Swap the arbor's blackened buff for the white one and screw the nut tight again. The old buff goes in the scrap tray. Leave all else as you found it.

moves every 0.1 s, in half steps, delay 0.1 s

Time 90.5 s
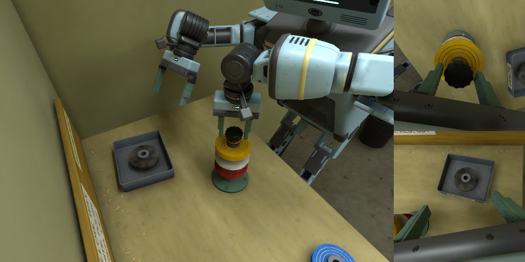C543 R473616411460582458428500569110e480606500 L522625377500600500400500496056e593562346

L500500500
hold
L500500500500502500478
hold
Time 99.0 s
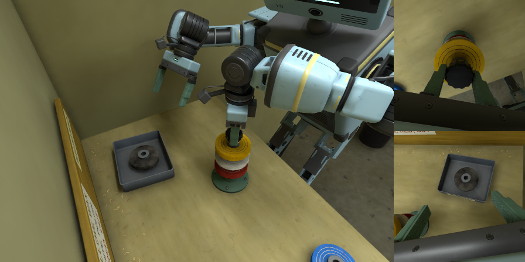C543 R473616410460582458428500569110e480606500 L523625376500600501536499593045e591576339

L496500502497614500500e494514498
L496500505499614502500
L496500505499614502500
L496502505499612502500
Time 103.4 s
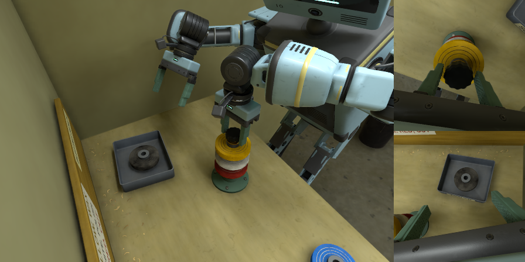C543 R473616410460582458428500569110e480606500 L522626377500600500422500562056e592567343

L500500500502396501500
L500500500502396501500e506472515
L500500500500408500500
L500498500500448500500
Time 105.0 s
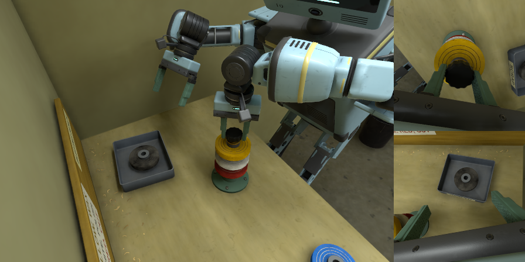C543 R473616410460582458428500569110e480606500 L523626377500600500407500538045e592567343

L497500500498606499500
L497500500497606500500
L497500500497606500500
L496500502497606500500
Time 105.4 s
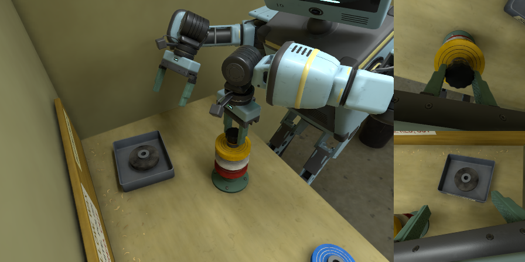C543 R473616410460582458428500569110e480606500 L523626376500600501461499592045e592572340

L496500502497606500500e494514498
L496500502497606500500
L496500502497604500500
L496502502497606500500
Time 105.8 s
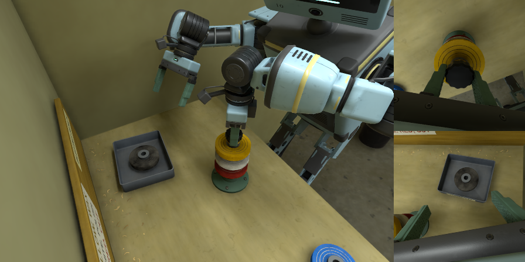C543 R473616410460582458428500569110e480606500 L523626376500600501536499593045e591576339

L495502503497606500500
L496502505497606500500e492512501
L496502505499606502500
L496502505499606502500
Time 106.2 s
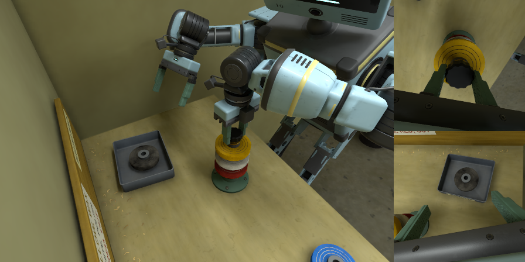C543 R473616410460582458428500569110e480606500 L523626376501600501591499541045e589580338

L496502505499606502500
L498502506499606502500
L498502506499606502500e498508499
L499502504499606502500
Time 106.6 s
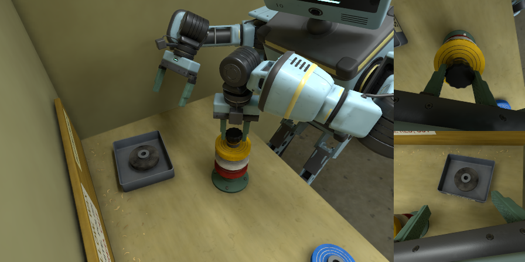C543 R473616410460582458428500569110e480606500 L522626376501600500594499466045e588583338

L499502504499608502500
L499502504500608500500
L501502506500600500500
L502502504500582500500
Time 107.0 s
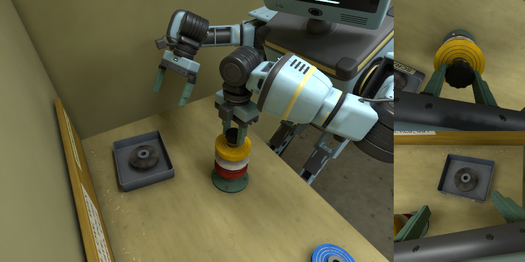C543 R473616410460582458428500569110e480606500 L522626376500600500544500410045e587586338

L502502504500564500500
L500502503500548500500
L500502503500538500500
L502502501500530500500
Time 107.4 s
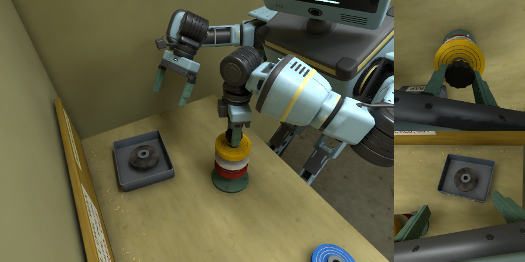C543 R473616410460582458428500569110e480606500 L522626376500600500503500400045e587588337

L502502501500524500500
hold
hold
L499502502498530499500e497496503
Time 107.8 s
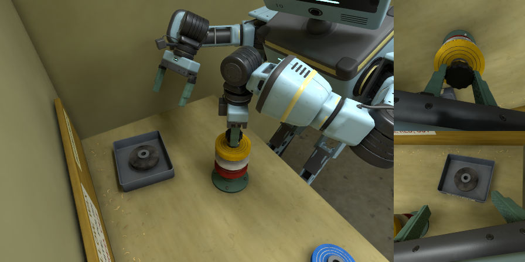C543 R473616410460582458428500569110e480606500 L522626376500600500491500400044e587588337

L499502502498554499500
L499500502498544499500
hold
hold
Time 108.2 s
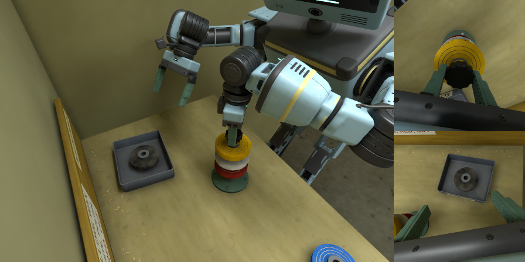C543 R473616410460582458428500569110e480606500 L522626376500600500469500405044e587588338

hold
L502500501500508500524
hold
hold
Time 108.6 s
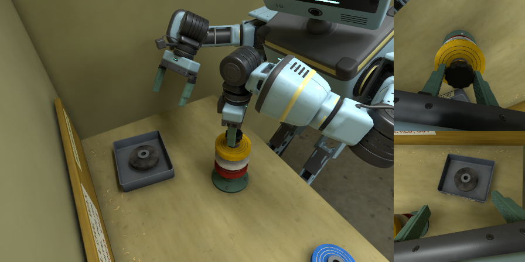C543 R473616410460582458428500569110e480606500 L522626377500600500467500406062e587588338

hold
L498494499
L500482500
L503462497
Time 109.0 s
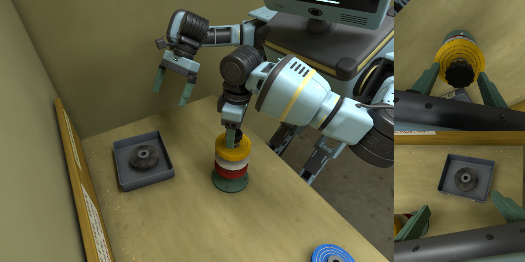C543 R473616410460582458428500569110e480606500 L522624377500600500466500406068e587587338

L505440491499500502500
L512438476495496509505
L522456451491492521500
L533474429487488528506
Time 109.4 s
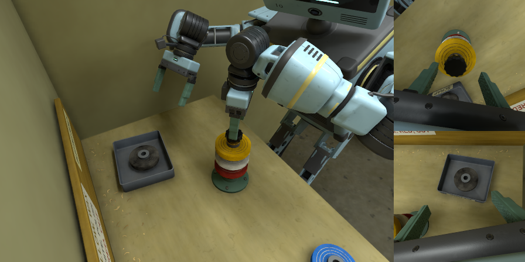C543 R473616411460582458428500569110e480606500 L525613371493600496468494405073e592582335

L538482420486486530500
L538482420486486530505e592502454
L538484420484488528500e596504460
L538484423484488528504
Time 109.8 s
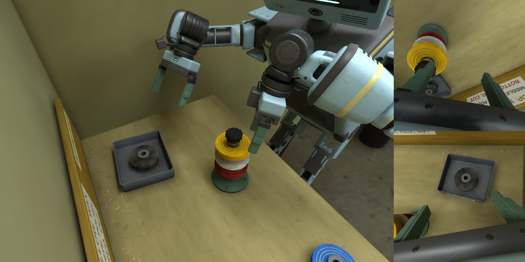C543 R473616410460582458428500569110e480606500 L533609354472595484481478404084e612583326

L534484427487488525500
L527488442491490521500
L518494463493494515500
L508496481
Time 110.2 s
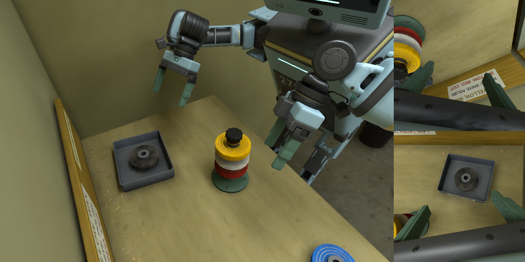C543 R473616410460582458428500569110e480606500 L539607341458587474492468405088e626586321

L504498493499498502500
L501500498500498500503
L500500500
hold
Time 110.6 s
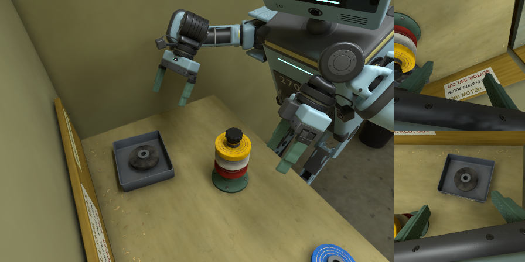C543 R473616410460582458428500569110e480606500 L539607340458587473493468406091e627586321

hold
hold
hold
hold
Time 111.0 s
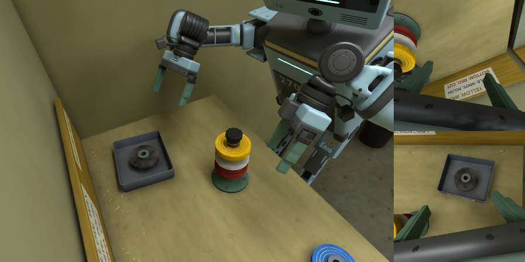C543 R473616410460582458428500569110e480606500 L539607340458587473493468406091e626586321

hold
hold
hold
hold
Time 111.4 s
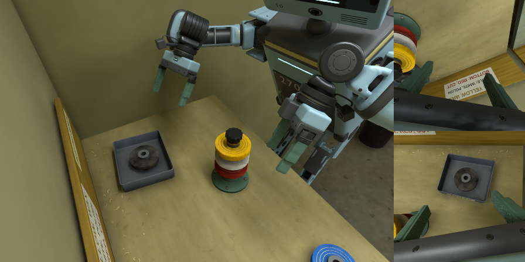C543 R473616410460582458428500569110e480606500 L539607340458587473493468406091e626586321

done
